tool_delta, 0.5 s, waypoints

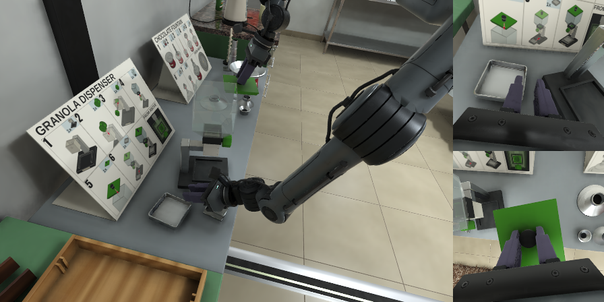R 95 387 823, -36 93 -3, -5 1 100, 29. L -41 605 484, -81 48 34, 39 0 92, 24. Base. Camera 667, 7 66 75, 99 -11 0

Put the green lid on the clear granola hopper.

R555408418501501502490 L500500500 B500500500
